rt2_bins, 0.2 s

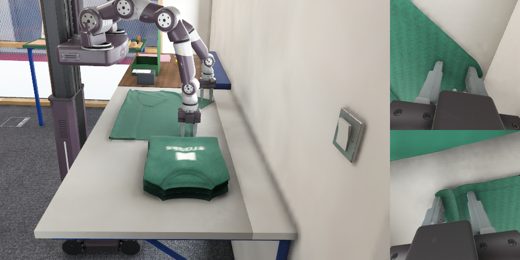R 449 -308 15, 0 0 -100, -100 0 0, 40. L 565 187 15, 0 0 -100, 100 0 0, 40. Base. Camera 390 -1601 632, 6 91 -41, 100 -5 5

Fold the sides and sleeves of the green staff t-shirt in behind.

0 128 128 128 128 127 128 164 128 128 128 128 128 128 173 128 128 128
